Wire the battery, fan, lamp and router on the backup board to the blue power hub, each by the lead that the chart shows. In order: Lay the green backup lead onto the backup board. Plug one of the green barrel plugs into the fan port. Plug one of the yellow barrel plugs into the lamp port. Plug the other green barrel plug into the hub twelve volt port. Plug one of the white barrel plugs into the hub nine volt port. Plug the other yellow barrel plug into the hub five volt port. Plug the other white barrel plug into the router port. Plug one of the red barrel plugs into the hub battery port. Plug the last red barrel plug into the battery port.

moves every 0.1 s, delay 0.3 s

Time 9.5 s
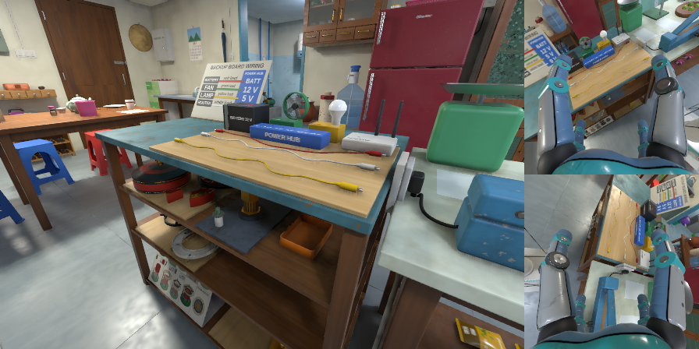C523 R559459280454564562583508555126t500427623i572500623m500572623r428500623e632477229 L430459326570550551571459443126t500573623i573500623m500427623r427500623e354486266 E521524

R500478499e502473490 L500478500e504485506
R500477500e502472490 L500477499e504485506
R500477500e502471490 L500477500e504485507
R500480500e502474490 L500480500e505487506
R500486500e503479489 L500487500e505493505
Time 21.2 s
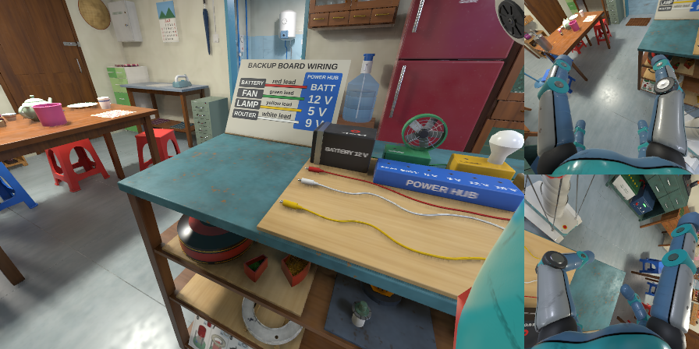C528 R520465332446575462427481565049t500463618i596500609m500525611r404500609e593480340 L381459209484550585582459540126t500573623i573500623m500427623r427500623e397492123 E456528

R534513520509483499500t500505499e519488487
R534514520509483498500t500501501m500499500e520484485
R534513521509483498500t500499501e520477483
R534514521509483499500t500502500e518473482
R534516520508483499500t500503499e515476483
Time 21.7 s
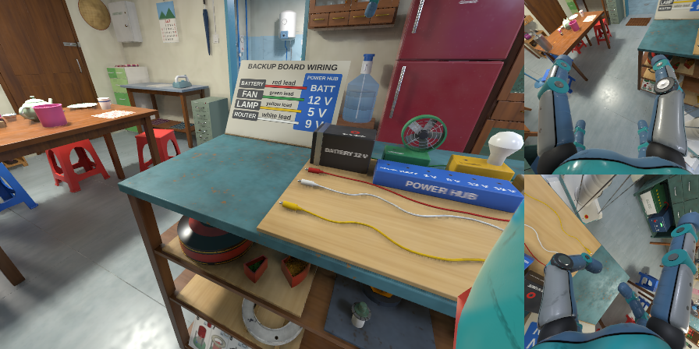C528 R539473343460582459410474536033t500476611i596500609m500522611r404500609e604476333 L381459209484550585582459540126t500573623i573500623m500427623r427500623e397493123 E456528

R534516520508483498500e511480486
R535518521509484498500m500501500e509485488
R535520521509484499500e507491491
R534520520508483499500e505493493
R534520520508483498500e504494494
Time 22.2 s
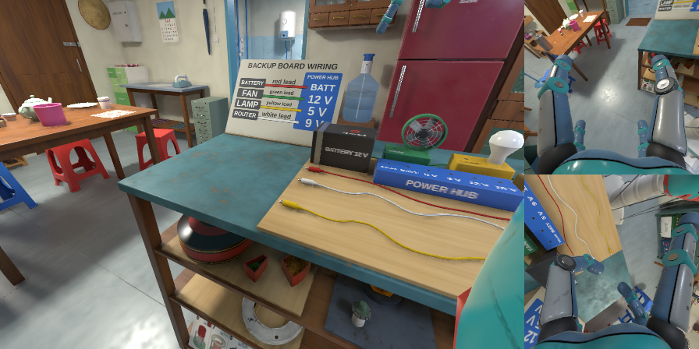C528 R558481355474589462404473503030t500478611i596500609m500521611r404500609e612463324 L381458209483550585582459540126t500573623i573500623m500427623r427500623e397492123 E456528

R534521520509483498500e505499494
R535522521509483499500e504499496
R535523521508483499500e503500497
R535524520508483498500e503504498
R534525520508483498500e503506498
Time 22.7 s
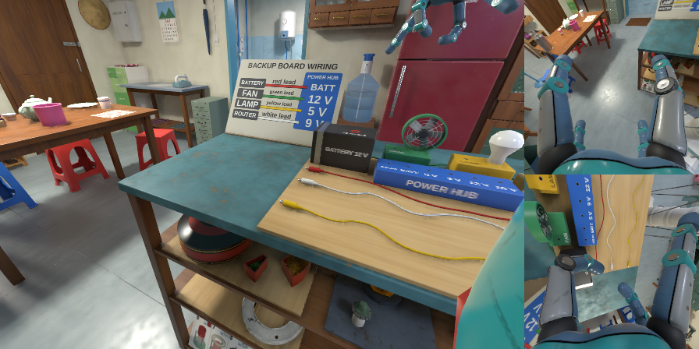C528 R577493367486594470408477469031t500478611i596500609m500522611r404500609e615460320 L381459209483550585582459540126t500573623i573500623m500427623r427500623e397492123 E456528

R535526520508483499500e503505498
R536527520509484499500
R535528520509484499500
R534529520508483499500
R535529520508483498500
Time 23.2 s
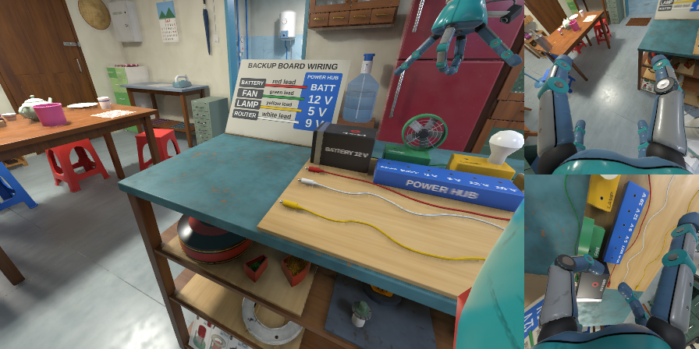C528 R596508378495598481422485440031t500478611i596500609m500522611r404500609e617461319 L381459209483550585582459540126t500573623i573500623m500427623r427500623e397492123 E456528

R535529520508484498500
R532527518508485499500
R527524516507487499500
R519517511505491499500
R511510507503495500500
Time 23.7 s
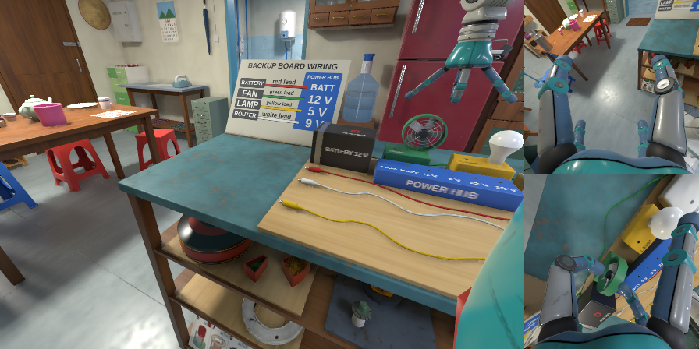C528 R615524389501600495444497417031t500478611i596500609m500522611r404500609e617466320 L381459209483550585582459540126t500573623i573500623m500427623r427500623e397492123 E456528

R506504503502497500500
hold
hold
hold
hold
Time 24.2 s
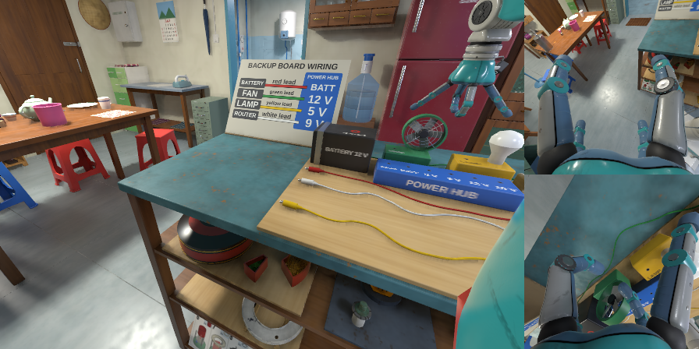C528 R622532394501600502455503411031t500478611i596500609m500522611r404500609e616472321 L381459209483550585582459540126t500573623i573500623m500427623r427500623e397492123 E456528

hold
R500497500
hold
hold
hold
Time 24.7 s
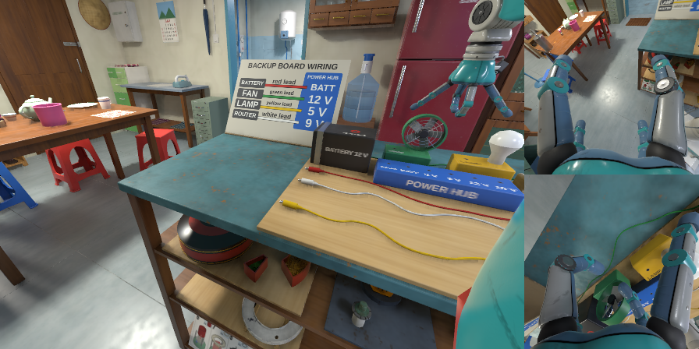C528 R622532394501600503455503411031t500478611i596500609m500522611r404500609e617472321 L381459209483550585582459540126t500573623i573500623m500427623r427500623e397492123 E456528

R500501500
R500504500
R500508500
R499511499
R499514499
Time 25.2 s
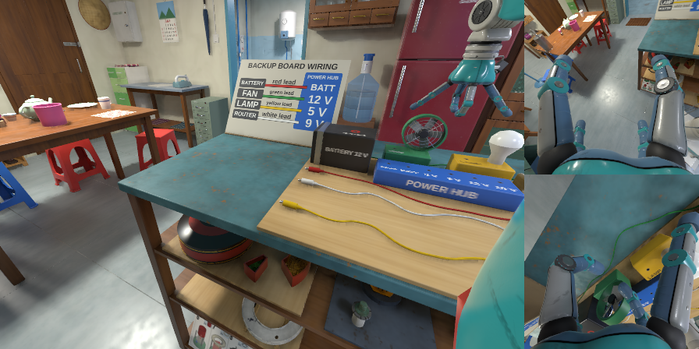C528 R622532394501600503455503411031t500478611i596500609m500522611r404500609e616472321 L381459209483550585582459540126t500573623i573500623m500427623r427500623e397492123 E456528

R499517499
R498518499
R498518499
R499518499
R499518500
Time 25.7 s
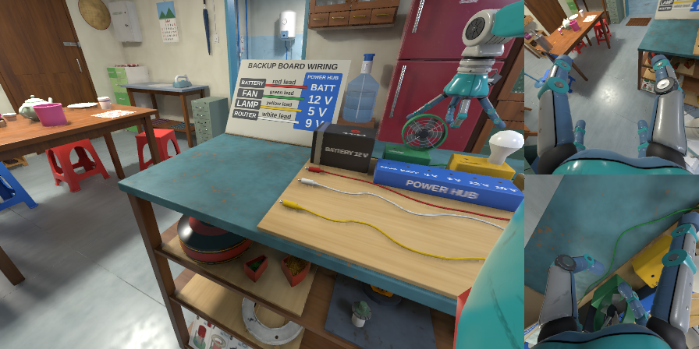C528 R622540394501600503455503411031t500478611i596500609m500522611r404500609e616476321 L381459209483550585582459540126t500573623i573500623m500427623r427500623e397492123 E456528

R499518500
R499518499
R499518498
R499518499
R498518499
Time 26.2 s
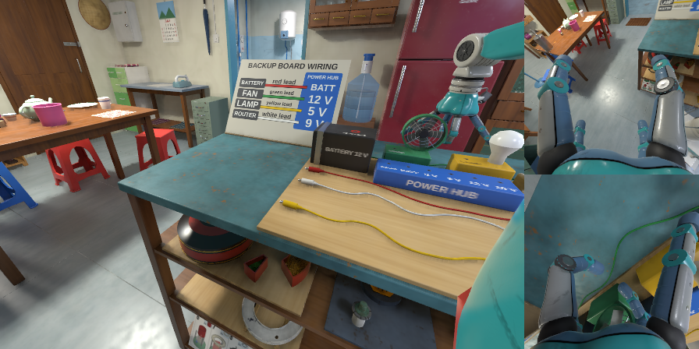C528 R621550394501600502455503411031t500478611i596500609m500522611r404500609e616483321 L381459209483550585582459540126t500573623i573500623m500427623r427500623e397492123 E456528

R498518500
R499516500500501499500
R499514499
R500511499
R500508500
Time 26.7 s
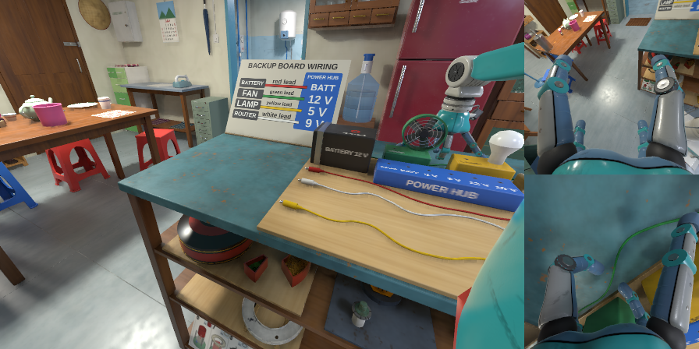C528 R620561394501600503455503411031t500478611i596500609m500522611r404500609e614489322 L381459209483550585582459540126t500573623i573500623m500427623r427500623e397492123 E456528

R500506500
R500504499
R501502500
R501501500
hold
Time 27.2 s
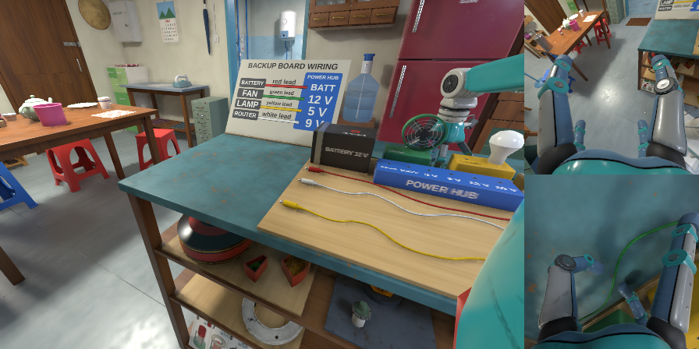C528 R619566393502600502454503411031t500478611i596500609m500522611r404500609e612493323 L381459209483550585582459540126t500573623i573500623m500427623r427500623e397492123 E456528

hold
hold
R500500499
hold
hold
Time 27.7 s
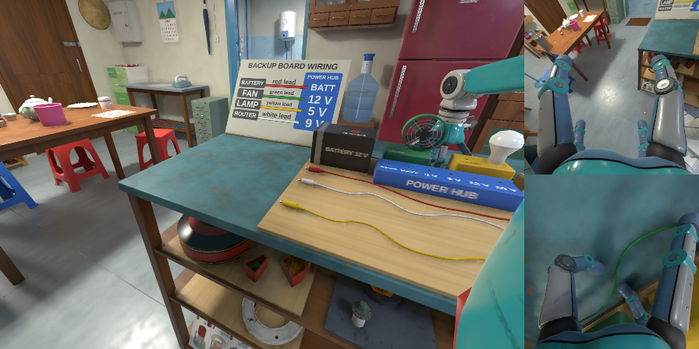C528 R620567393502600502454503411030t500478611i596500609m500521611r404500609e611494323 L381459209483550585582459540126t500573623i573500623m500427623r427500623e397492123 E456528

R500501500
hold
Rm500502501
hold
hold
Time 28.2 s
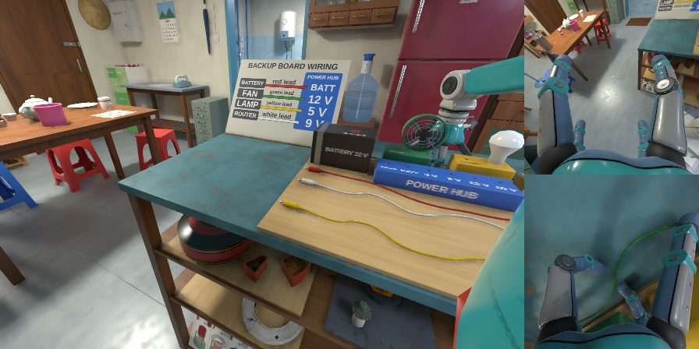C528 R619567394502600502454503411029t500478611i596500609m500520611r404500609e611494323 L381459209483550585582459540126t500573623i573500623m500427623r427500623e397492123 E456528

Rt500505500m500496501
hold
Rt500505500m500496500
Rt500504500m500495500
Rt500504500m500495500
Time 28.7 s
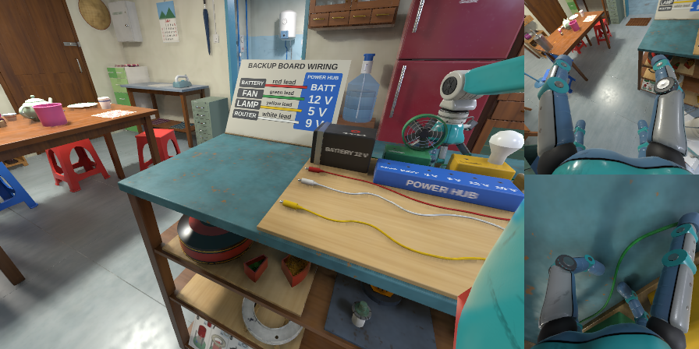C528 R619567393502600502454503411025t500480611i596500609m500519611r404500609e611494323 L381459209483550585582459540126t500573623i573500623m500427623r427500623e397492123 E456528

Rt500504500
Rt500504500m500495500
Rt500504500m500495500
Rt500505500
Rt500505500m500495500
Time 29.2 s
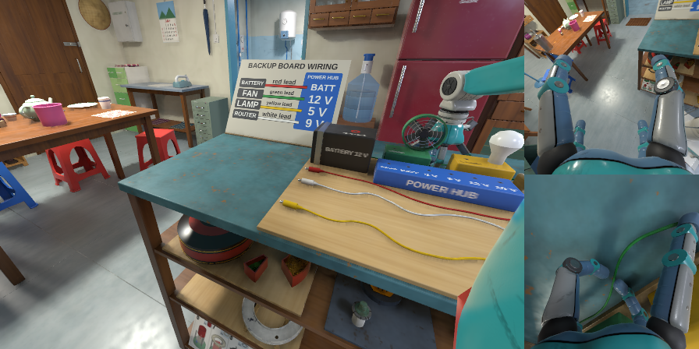C528 R619567393502600502454503411012t500487611i596500609m500513611r404500609e611494323 L381459209483550585582459540126t500573623i573500623m500427623r427500623e397492123 E456528

Rt500505500m500495500
Rt500505500m500495500
Rt500505500m500495501
Rt500506499m500494501
Rt500502499m500497499
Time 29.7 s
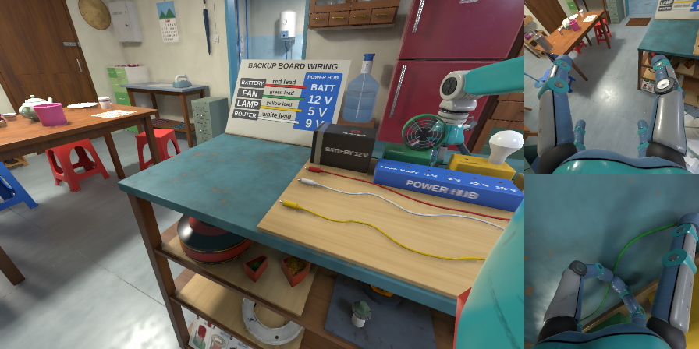C528 R619567393502600502454503411000t500493612i596500609m500507611r404500609e611494323 L381459209483550585582459540126t500573623i573500623m500427623r427500623e397492123 E456528

Rt500505496i499500500m500493495r501500500
Rt500507494i497500503m500491493r503500503
Rt500507495i495500504r505500504
Ri495500504r505500504
Ri495500504r504500503
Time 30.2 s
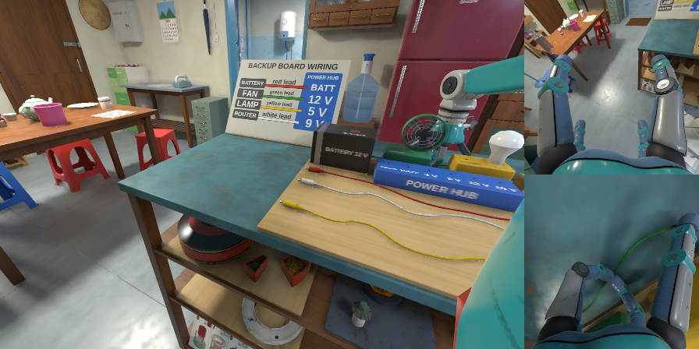C528 R619567394502600503454503411000t500495613i594500610m500506613r406500610e612494323 L381459209483550585582459540126t500573623i573500623m500427623r427500623e397492123 E456528

Ri495500504r505500504
R500499500
R500497500
R500495499r503500502
R500492499
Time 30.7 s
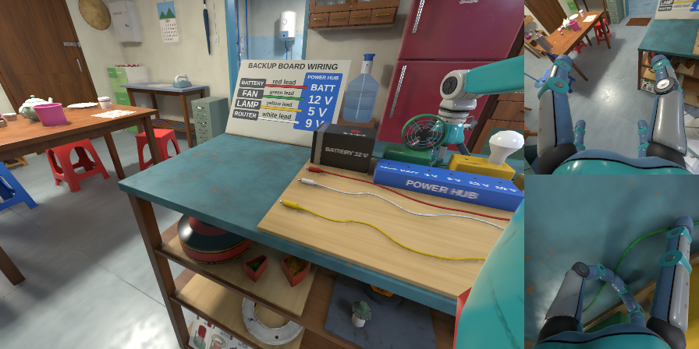C528 R619567394502600503454503411000t500495613i591500613m500506613r409500613e612494323 L381459209483550585582459540126t500573623i573500623m500427623r427500623e397492123 E456528

R500491500
R500491500
R500490500
R500490500
R500490500
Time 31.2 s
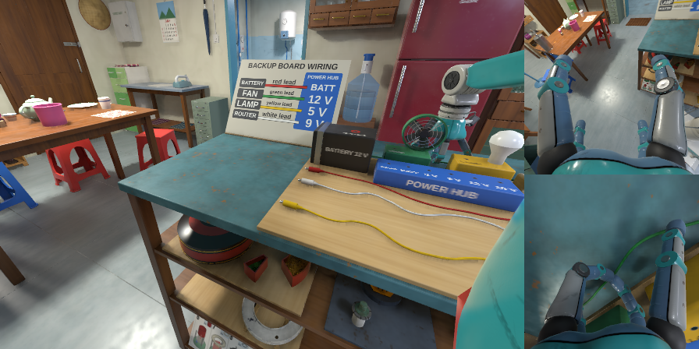C528 R619564393502600502454503411000t500495613i587500616m500506613r416500618e613492322 L381459209483550585582459540126t500573623i573500623m500427623r427500623e397492123 E456528

R500491499
R501491500
R501491500
R500492500
R500495500
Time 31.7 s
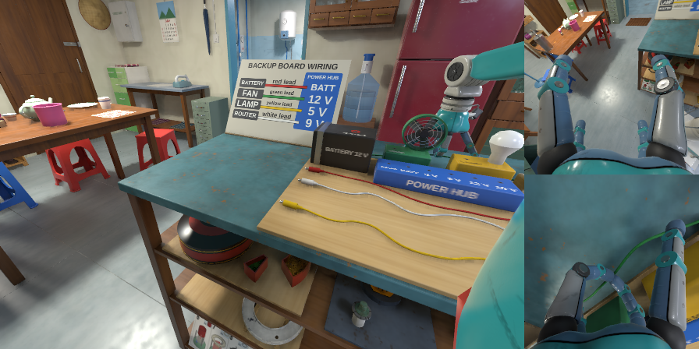C528 R619559393502600502454503411000t500495613i587500616m500506613r416500618e614489322 L381459209483550585582459540126t500573623i573500623m500427623r427500623e397492123 E456528

R500497500
hold
hold
hold
hold
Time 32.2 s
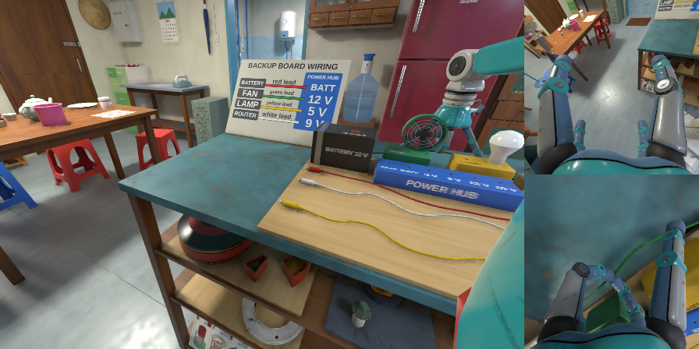C528 R619557393502600502454503411000t500495613i587500616m500506613r416500618e615487322 L381459209483550585582459540126t500573623i573500623m500427623r427500623e397492123 E456528

hold
R500499499
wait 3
R501497500t500509493m500488491
R502493500t500511491m500484487r498500498
R503487499501501500500i498500501r499500499
R503482499501502500500
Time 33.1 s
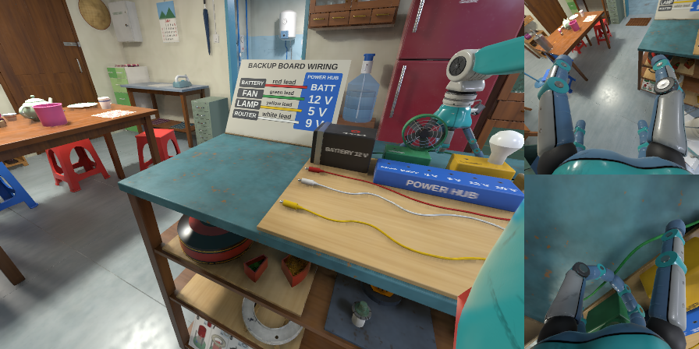C528 R619557393502600502454503411000t500495613i587500616m500506613r416500618e615487321 L381459209483550585582459540126t500573623i573500623m500427623r427500623e397492123 E456528

R504478500502503500500t500511490r498500499
R505475500502503500500i497500502
R505474500502503499500i495500503
R504474500502503499500e505479495
R504472500503504499500i498500501
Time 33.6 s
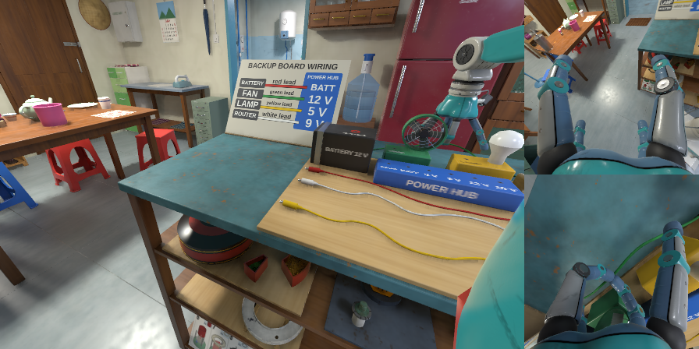C528 R621550393502600504452505413000t500495613i585500617m500505613r418500620e617482320 L381459209483550585582459540126t500573623i573500623m500427623r427500623e397492123 E456528

R504469499505506499500i499500501
R504466499507508499500i499500501
R504464498508509499500i499500500
R504462498508510499500i503500498
R504461498509510498500e511504486
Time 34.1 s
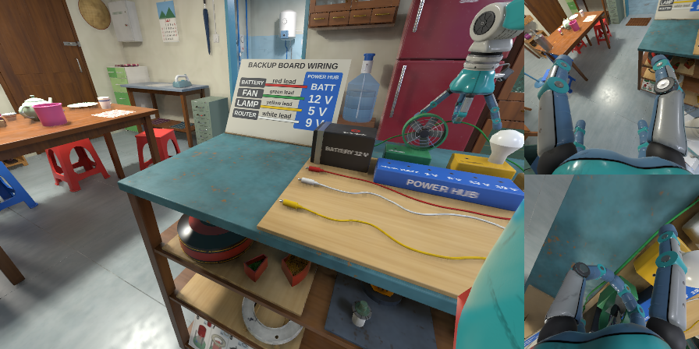C528 R624534393504599510445511417000t500495613i581500620m500505613r415500618e620471316 L381458209483550585582459540126t500573623i573500623m500427623r427500623e397492123 E456528

R503460498510511498500i500500499e510511487
R504461498510511499500i499500501e507509491
R504461498509512499500i498500501e504505494
R503460499509513500500i497500502e502505497
R502460499510513501500i499500500e501504499
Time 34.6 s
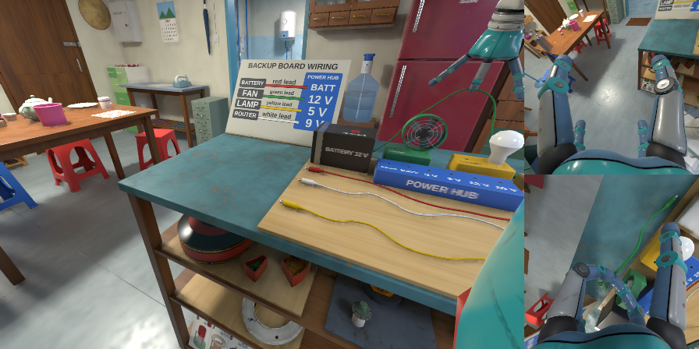C528 R626514393511596525431526432000t500495613i583500619m500505613r415500618e626470308 L381459209483550585582459540126t500573623i573500623m500427623r427500623e397492123 E456528

R503462498510514502500e501498499
R503462498509515503500i500500499
R501460498509516504500i498500501
R500461498510516505500i496500502
R500461498510516505500i496500502
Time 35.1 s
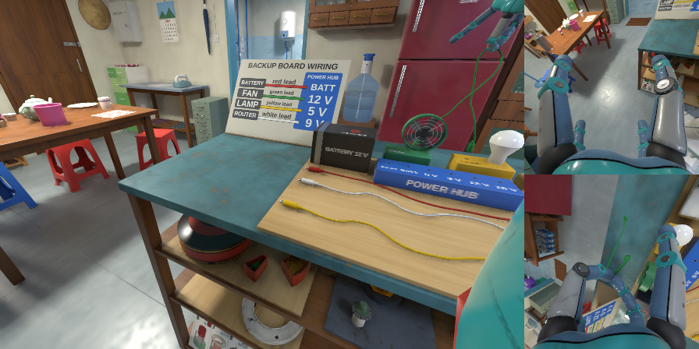C528 R628493392518590539417535457000t500495613i580500620m500505613r415500618e628472306 L381459209483550585582459540126t500573623i573500623m500427623r427500623e397492123 E456528

R500463498509516505500
R500464497509515506500
R499465497509515507500e497489502
R498466496509515507500e497486502
R498468496508514507500
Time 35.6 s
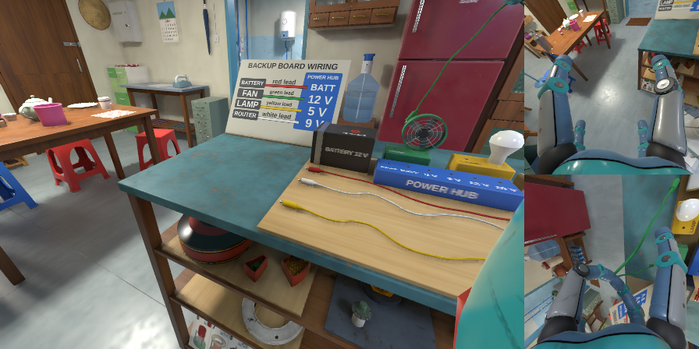C528 R629472391524584548406532491000t500495613i576500622m500505613r415500618e626468308 L381459209483550585582459540126t500573623i573500623m500427623r427500623e397492123 E456528

R498473497507512506500
R499481499505509504500
R500488499503505502500
R500494499501502501500
hold
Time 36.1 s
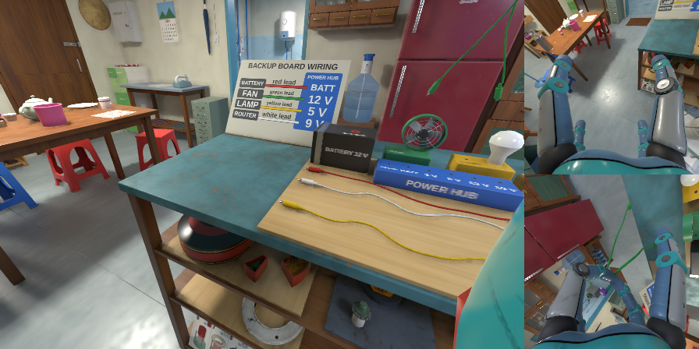C528 R628455390527580554404518520000t500495613i576500622m500505613r415500618e624462310 L381459209483550585582459540126t500573623i573500623m500427623r427500623e397492123 E456528

hold
hold
hold
hold
hold
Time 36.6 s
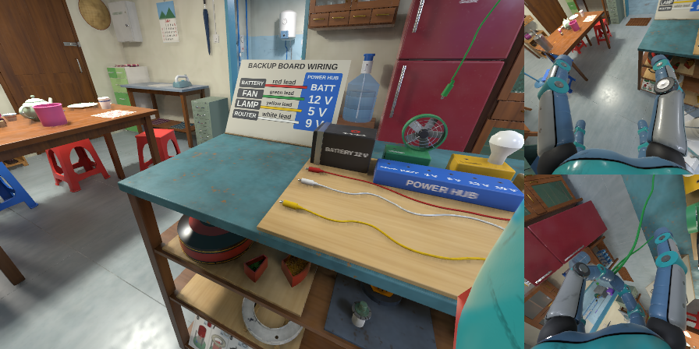C528 R628452389528579555405516525000t500495613i576500622m500505613r415500618e623461311 L381459209483550585582459540126t500573623i573500623m500427623r427500623e397492123 E456528

hold
hold
hold
hold
hold
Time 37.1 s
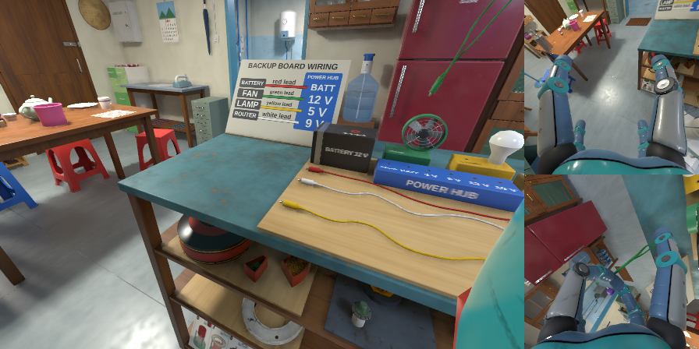C528 R628452389528579555405516525000t500495613i576500622m500505613r415500618e623461311 L381459209483550585582459540126t500573623i573500623m500427623r427500623e397492123 E456528

hold
hold
hold
hold
hold
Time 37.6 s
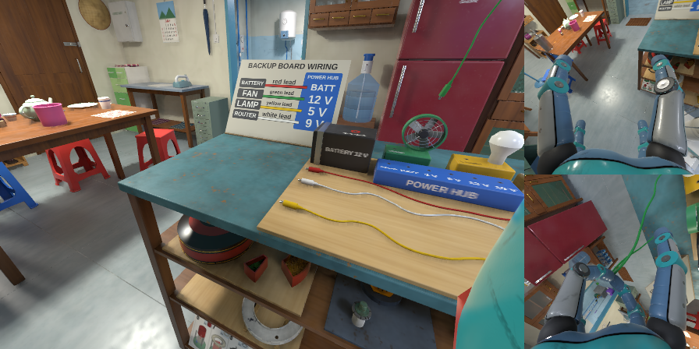C528 R628452389528579555405516525000t500495613i576500622m500505613r415500618e623461311 L381459209483550585582459540126t500573623i573500623m500427623r427500623e397492123 E456528

hold
hold
hold
hold
hold
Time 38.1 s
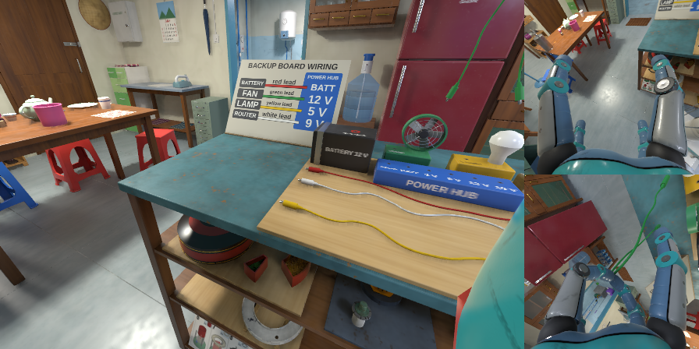C528 R628452389528579555405516525000t500495613i576500622m500505613r415500618e623461311 L381459209483550585582459540126t500573623i573500623m500427623r427500623e397492123 E456528

hold
hold
hold
hold
hold
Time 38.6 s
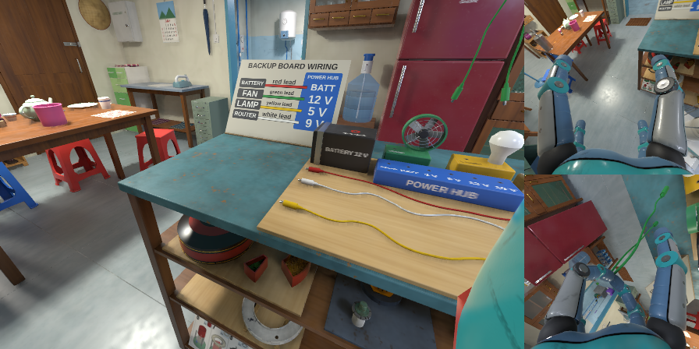C528 R628452389528579555405516525000t500495613i576500622m500505613r415500618e623461311 L381459209483550585582459540126t500573623i573500623m500427623r427500623e397492123 E456528

hold
hold
hold
hold
hold
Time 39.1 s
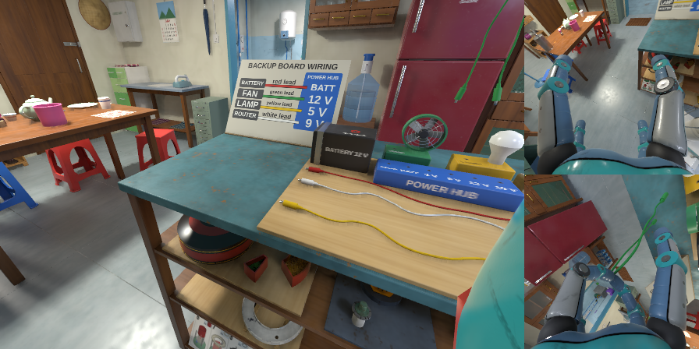C528 R628452389528579555405516525000t500495613i576500622m500505613r415500618e623461311 L381459209483550585582459540126t500573623i573500623m500427623r427500623e397492123 E456528

hold
hold
hold
hold
hold
